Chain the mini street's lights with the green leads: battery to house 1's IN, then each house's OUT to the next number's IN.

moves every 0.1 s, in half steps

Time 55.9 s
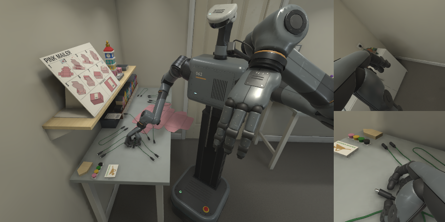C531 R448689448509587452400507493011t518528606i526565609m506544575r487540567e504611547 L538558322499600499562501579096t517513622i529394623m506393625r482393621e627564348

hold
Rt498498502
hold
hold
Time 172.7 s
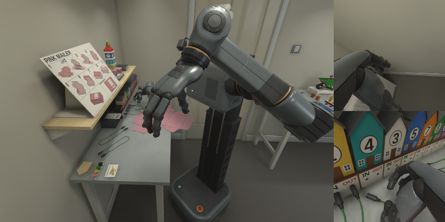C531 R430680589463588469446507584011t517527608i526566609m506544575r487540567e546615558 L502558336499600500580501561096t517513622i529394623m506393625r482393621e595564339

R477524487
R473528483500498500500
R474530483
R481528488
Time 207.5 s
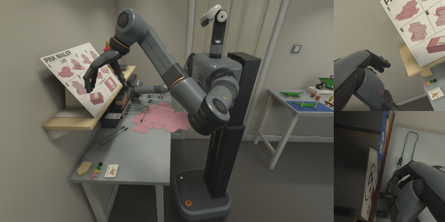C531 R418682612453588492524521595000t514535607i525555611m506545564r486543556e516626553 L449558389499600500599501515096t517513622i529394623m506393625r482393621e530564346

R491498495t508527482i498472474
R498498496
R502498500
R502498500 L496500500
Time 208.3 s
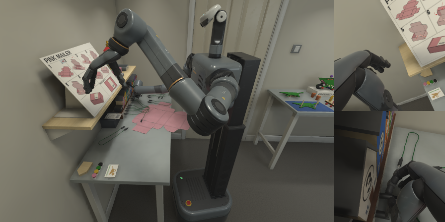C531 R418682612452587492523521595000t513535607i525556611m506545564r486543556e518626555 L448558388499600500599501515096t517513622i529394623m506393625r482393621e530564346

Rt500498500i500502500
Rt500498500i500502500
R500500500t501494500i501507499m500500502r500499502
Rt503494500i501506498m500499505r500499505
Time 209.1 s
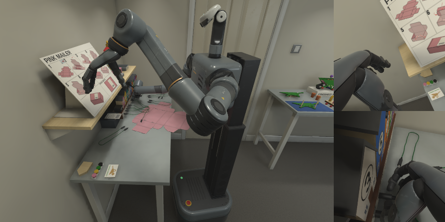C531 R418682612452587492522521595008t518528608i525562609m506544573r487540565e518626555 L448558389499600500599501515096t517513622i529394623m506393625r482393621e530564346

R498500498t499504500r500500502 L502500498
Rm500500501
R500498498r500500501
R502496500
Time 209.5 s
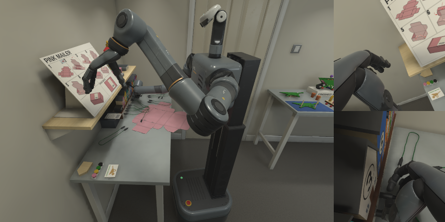C531 R418682612452587492522521595005t517531607i525562609m506544575r487540566e518626554 L448558388499600500599501515096t517513622i529394623m506393625r482393621e530564346

R504490501t500499500i500501500
R512480501
R518472500t500497500i500503500
R526470499t500497500
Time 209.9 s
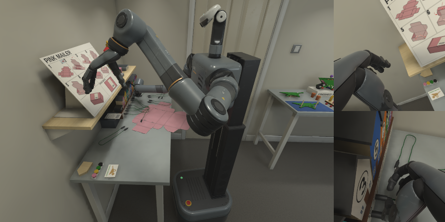C531 R421677612452587492522521595008t517530607i525564609m506544575r487540567e521627555 L448558388499600500599501515096t517513622i529394623m506393625r482393621e530564346

R528468499
R524474499t500498500i500501500
R516482500
hold
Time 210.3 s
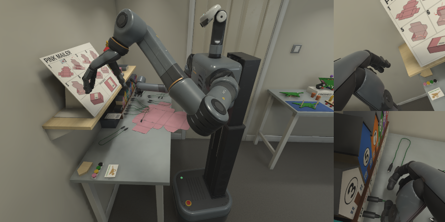C531 R426672612452587492522521595011t517527607i526565609m506544575r487540567e527629556 L448558388499600500599501515096t517513622i529394623m506393625r482393621e530564346

R502500500
R500500500
hold
R502500498
R503500492500496500500
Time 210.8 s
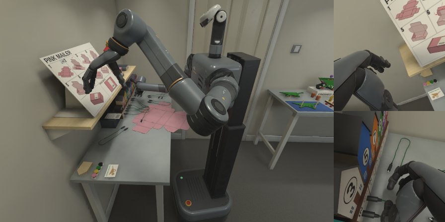C531 R426672611452587492522521595011t517527607i526565609m506544575r487540567e527629556 L448558388499600500599501515096t517513622i529394623m506393625r482393621e530564346

R506500483500488500500
R512500468502478500500
R517502456502470500500
R518502447502466502500e555512505
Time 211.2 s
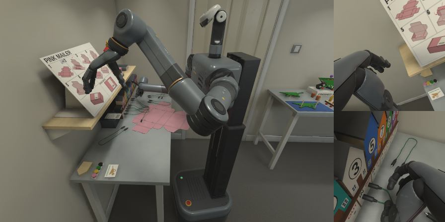C531 R428673603454588485505520598011t517527607i526565609m506544575r487540567e533632556 L448558388499600500599501515096t517513622i529394623m506393625r482393621e530564346

R519502445502462502500
R519502445502462502500
R519502443502462502500
R519502443502462502500
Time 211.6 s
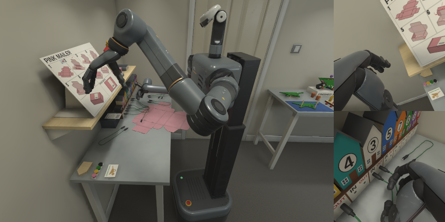C531 R433673591459588475477517596011t517527607i526565609m506544575r487540567e545633557 L448558388499600500599501515096t517513622i529394623m506393625r482393621e530564346

R519502443502462500500
R519502443500462502500
R517502443500462502500e540488517
R517502445500462502500
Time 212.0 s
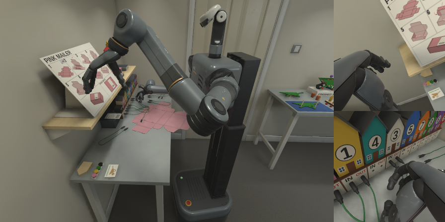C531 R437673578467588466451515586011t517527607i526565609m506544575r487540567e554632559 L448558388499600500599501515096t517513622i529394623m506393625r482393621e530564346

R519500445500462502500
R519500443500462502500
R517502441502462502500
R517502443502462502500
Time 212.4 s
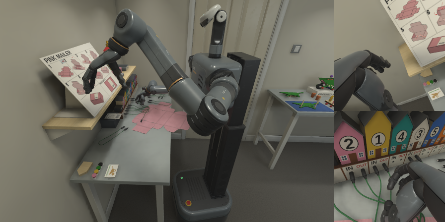C531 R441674565476588459429513569011t517527607i526565609m506544575r487540567e561629562 L448558388499600500599501515096t517513622i529394623m506393625r482393621e530564346

R519502443500462502500
R517500443499462504500
R519502443498462502500e511476527
R517500443500464502500e506474530
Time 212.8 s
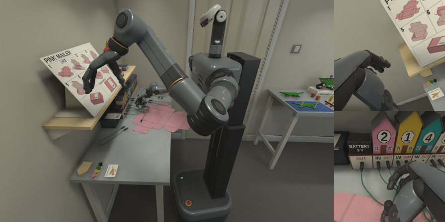C531 R445674552487588454412511547011t517527607i526565609m506544575r487540567e564625567 L448558388499600500599501515096t517513622i529394623m506393625r482393621e530564346

R517502441500462502500
R517502441499462504500
R517500441499462504500
R517502443498464502500
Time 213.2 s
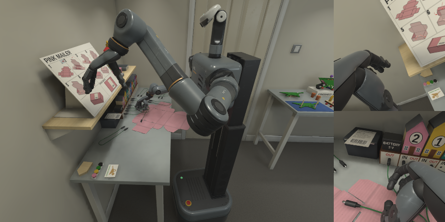C531 R449674539497588452402508520011t517527607i526565609m506544575r487540567e564620572 L448558388499600500599501515096t517513622i529394623m506393625r482393621e530564346

R515504446498466502500
R513510456500472502500
R510514469500478502500
R506516483498488500500
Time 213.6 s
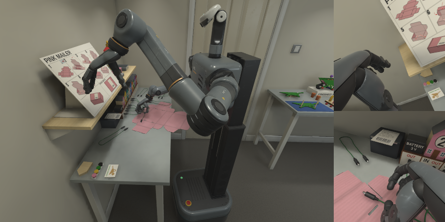C531 R452677531505588452400507502011t517527607i526565609m506544575r487540567e561618575 L448558388499600500599501515096t517513622i529394623m506393625r482393621e530564346

R501514494
R500508498500498500500
hold
hold
hold
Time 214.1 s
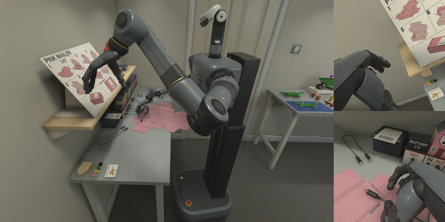C531 R452679530506588452400507500011t517527607i526565609m506544575r487540567e560618575 L448558388499600500599501515096t517513622i529394623m506393625r482393621e530564346

R499504494500502500500
R496512484500504500500
R495520472500508500500
R494526465500510500500
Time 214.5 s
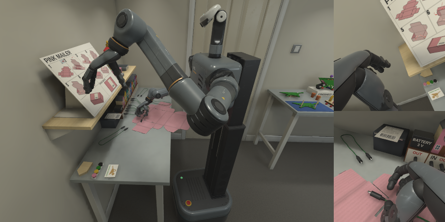C531 R452681527505588452400507503011t517527607i526565609m506544575r487540567e560621572 L448558388499600500599501515096t517513622i529394623m506393625r482393621e530564346

R494528467500508500500
R495526476
R498522486500502500500
R500520496
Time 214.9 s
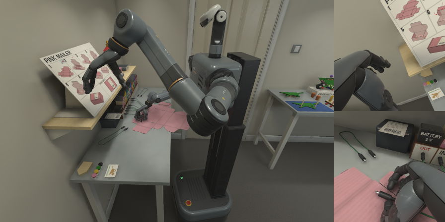C531 R450687522503587452401507507011t517527607i526565609m506544575r487540567e559626567 L448558388499600500599501515096t517513622i529394623m506393625r482393621e530564346

R500514500
R500508502
R502508502t500500501
hold
hold
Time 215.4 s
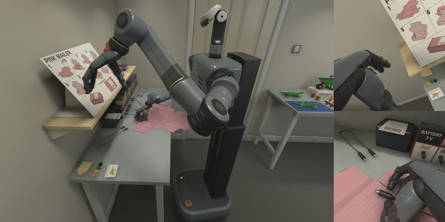C531 R450688522502588452401507508011t518527607i526565609m506544575r487540567e559627566 L448558388499600500599501515096t517513622i529394623m506393625r482393621e530564346

R500504502i500501500
R500502502
Rt499499501
R500504502
Rt499502501i500497500
Rt499505500i499495500
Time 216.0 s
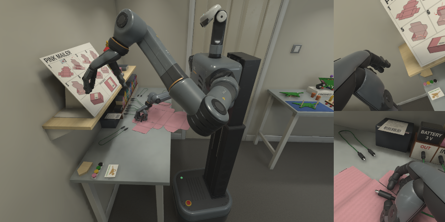C531 R450688522503587452401507508010t518527607i526565609m506544575r487540567e559627566 L448558388499600500599501515096t517513622i529394623m506393625r482393621e530564346

hold
Ri499495500
Ri499495500
Ri499495500
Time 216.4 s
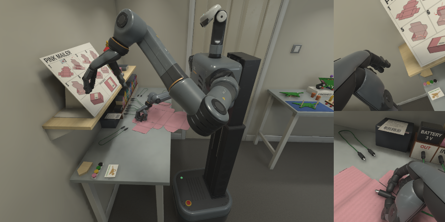C531 R450688522503587452401507508003t518531607i525558609m506544575r487540567e559627566 L448558388499600500599501515096t517513622i529394623m506393625r482393621e530564346

Rt499502501i499495500
Rt499500501i500499500
Rt499500500i500498499r500500499
Rt500502499i500497497m500500497r500500497
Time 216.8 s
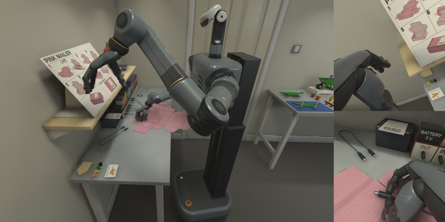C531 R450688522503587452401507508002t518531607i525556609m506544575r487540566e559627566 L448558388499600500599501515096t517513622i529394623m506393625r482393621e530564346

hold
R500502502t500504499i500496498m500500497r500500497
R500496502i500497499m500500497r500500497
R500488502m500500497r500500497
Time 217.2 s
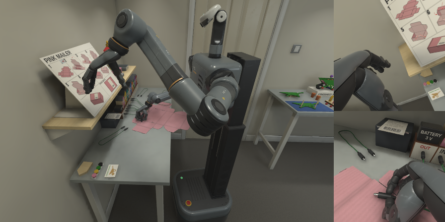C531 R450687522503588452401507508000t517532607i525555608m506544570r487540562e559626566 L448558388499600500599501515096t517513622i529394623m506393625r482393621e530564346

R500482500t501502500i500498500m500500497r500500497
R500480500t501502500r500501498
R500484500r500501500
R500490500
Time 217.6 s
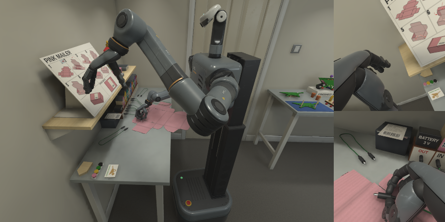C531 R450684522503588452401507507001t517532607i525555609m506544568r487541560e559626567 L448558388499600500599501515096t517513622i529394623m506393625r482393621e530564346

hold
hold
hold
R500492502500502500500t501504499i500496498
R500484504500504500500t501505498m500501498r500501498
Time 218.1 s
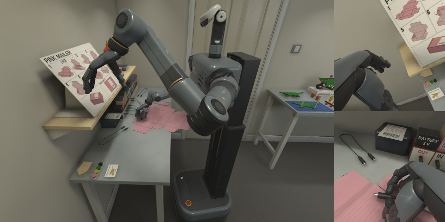C531 R450683522503588452401507508000t517532607i525555609m506544568r487541561e559625567 L448558388499600500599501515096t517513622i529394623m506393625r482393621e530564346

R498480512500510500500t501506498i500495498m500500497
R495480523500518500500m500500497r500501497
R492486533502526500500m500501498
R491494541502532498500
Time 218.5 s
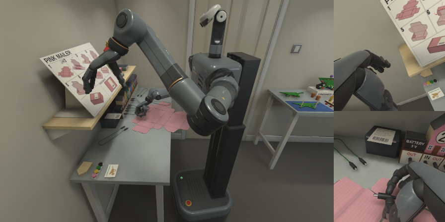C531 R449679527497588452402507520000t517533607i525554610m506544565r487542558e562627565 L448558388499600500599501515096t517513622i529394623m506393625r482393621e530564346

R490498546502536498500i500494497m500501499
R488500546502536498500r500501499
R490500548502538498500t502506498
R490500546502538498500t502507497i500493496
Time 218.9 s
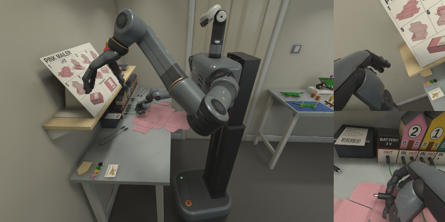C531 R446678537486588455412509546000t517533607i525554610m506545564r486543557e565631558 L448558388499600500599501515096t517513622i529394623m506393625r482393621e530564346

R490500546502538498500t502506497i500494496
R488498546502536498500t502507497i500493496
R487500544502536498500t502506498i500494497
R487500544500538498500i500495497
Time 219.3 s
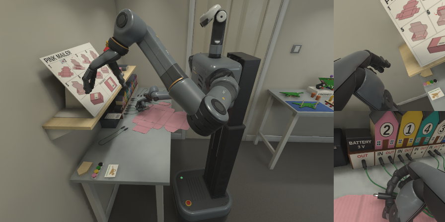C531 R443678548476589461428510568000t517533607i525554610m506545564r486543556e564635550 L448558388499600500599501515096t517513622i529394623m506393625r482393621e530564346

R487500544500538498500i500494497
R488498546502536498500i500495497
R488498546502536498500t502507497i500494496
R488500546500538498500t502506498i500495497
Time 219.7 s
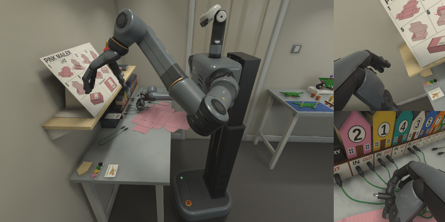C531 R440678558467589468449512585000t517533608i525554610m506545564r486543556e559638544 L448558388499600500599501515096t517513622i529394623m506393625r482393621e530564346

R487500544500538498500t502506497i500494496e470508484
R487498544500536498500i500495497
R488498546500536498500
R487500544500538498500
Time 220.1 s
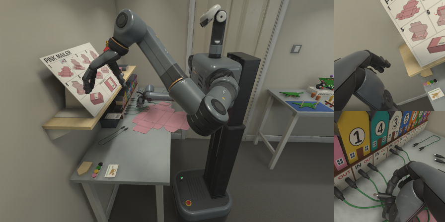C531 R437678568461589477475514596000t517533607i525555610m506545564r486543556e552640541 L448558388499600500599501515096t517513622i529394623m506393625r482393621e530564346

R487498544500538498500
R487498544500536498500i500494497
R485498544500536498500
R485498544500536498500
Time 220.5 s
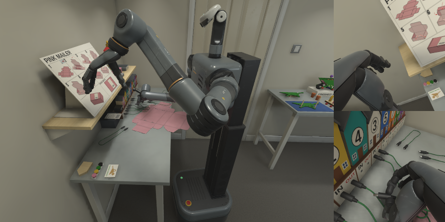C531 R435678578457590487502515599000t517533607i525555610m506545564r486543556e542640538 L448558388499600500599501515096t517513622i529394623m506393625r482393621e530564346

R485502540500534498500
R482506536500528498500
R477510525500520498500
R475514513500510500500
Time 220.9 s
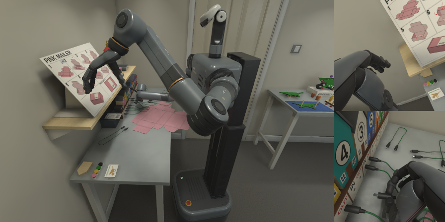C531 R430679586457590495523516596000t517533607i525554610m506545564r486543556e532638538 L448558388499600500599501515096t517513622i529394623m506393625r482393621e530564346

R480514504500504500500
R486510502
hold
hold
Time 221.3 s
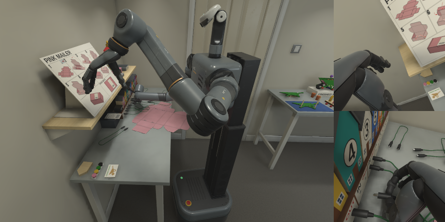C531 R427681587457590496524516596000t517533607i525554610m506545564r486543556e528637538 L448558388499600500599501515096t517513622i529394623m506393625r482393621e530564346

hold
R500500500
hold
R494502501
R488502501500502502500
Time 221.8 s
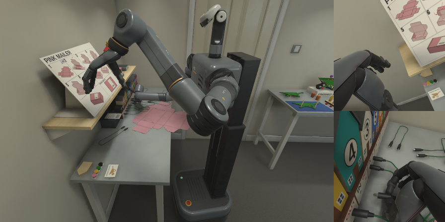C531 R427682587457590496524516596000t517533607i525554610m506545564r486543556e528637538 L448558388499600500599501515096t517513622i529394623m506393625r482393621e530564346

R482504500
R476504501500504502500
R478502501
R482500500500502502500
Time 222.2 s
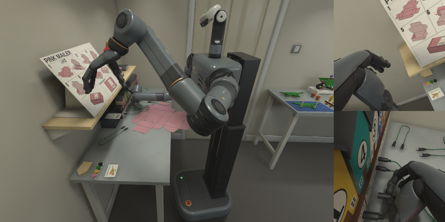C531 R422682587456590497526516595000t517533607i525554610m506545564r486543556e523635538 L448558388499600500599501515096t517513622i529394623m506393625r482393621e530564346

R488502501
R490500501
R492500499
R492500499
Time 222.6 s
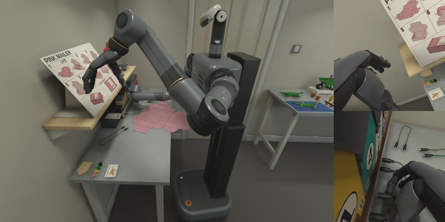C531 R420682588455589498527516595000t517533607i525554610m506545564r486543556e521635538 L448558388499600500599501515096t517513622i529394623m506393625r482393621e530564346

hold
Rt503508497i499492496
Rt503509496i499491495
Rt503510495i499491494
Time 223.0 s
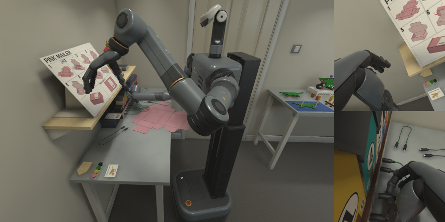C531 R420682588455589498527516595000t516533607i525554610m506545564r486543556e521634538 L448558388499600500599501515096t517513622i529394623m506393625r482393621e530564346

Rt504513494i499488492
R494500497502500502500t505518490i499484488
R489500493502500504500i499483488
R485500492501500506500t506519490i499482488
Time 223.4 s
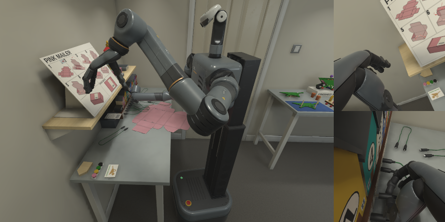C531 R419682588454589498527515595000t516534607i525554610m506545564r486543556e521635538 L448558389499600500599501515096t517513622i529394623m506393625r482393621e530564346

R483500490501500506500i499482487
R480500488503500506500
R478500489503500506500
R474500487 L496502497
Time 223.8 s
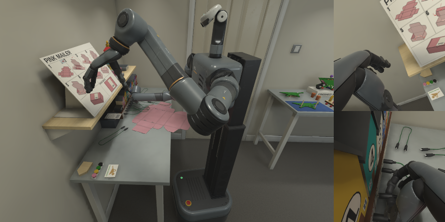C531 R419682588451587500527516595000t515536607i525555610m506545564r486543556e521635538 L448558389499600500599501515096t517513622i529394623m506393625r482393621e530564346

R474502485
R474502487t506516491
Rt505517491i498480486 L494504497
hold
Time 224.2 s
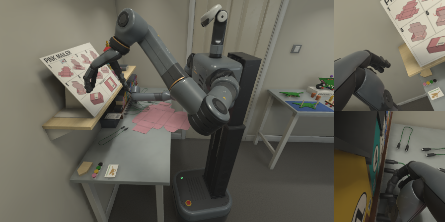C531 R417682587451587499527516595000t514536607i525556610m506545564r486543556e520634537 L449558389499600500599501515096t517513622i529394623m506393625r482393621e530564346

hold
R489502491t507520488i498476482
R493502493t509526482i498471475 L492504499
R498502496t509527482i498471474e509502507
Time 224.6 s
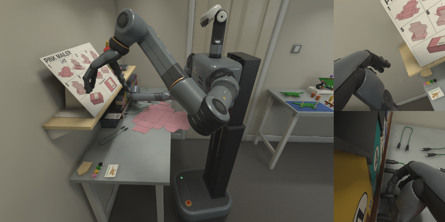C531 R417682587450587499527516595000t513537607i525556611m506545564r486543556e520634537 L448558388499600500599501515096t517513622i529394623m506393625r482393621e530564346

R502500500t510527481i498470473 L496502500
R502500500 L498500500
Rt509527481i498471474
R500500500t507520487i498477481m500499502r500499502 L500500500
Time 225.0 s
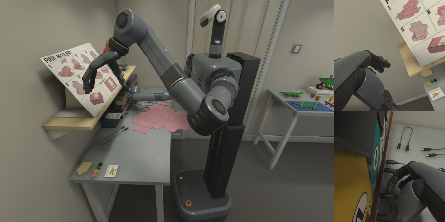C531 R417682587450587499527516595000t513538607i525556611m506545564r486543556e521635538 L448558388499600500599501515096t517513622i529394623m506393625r482393621e530564346

Rt505506496i499492492m500498507r500499505 L498500500
R502500500t504495500i500504497m500500508r500498508 L498500500
Rt504494501i500506498m500500506r500499506
Rt504494500i501506499m500500505r500499505
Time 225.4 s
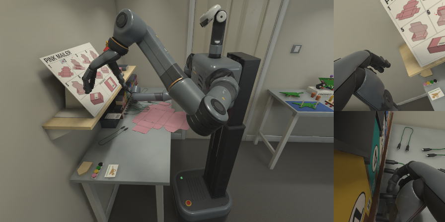C531 R417682587450587499526516595003t517533608i525560608m506544572r487541564e521635538 L448558388499600500599501515096t517513622i529394623m506393625r482393621e530564346

Rt502496500r500499503
R500502500t500499500i500501501
R500500500
R500494498i500499500 L502500500
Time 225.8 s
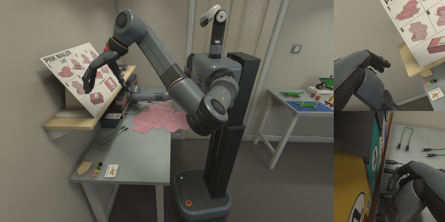C531 R417682587450587499526516595006t518531608i525562609m506544575r487540567e521635539 L448558389499600500599501515096t517513622i529394623m506393625r482393621e530564346

R504490498t499500500i500501500
R510482499i500501500
R516474498t500497500i500503500 L502500498
R524468497
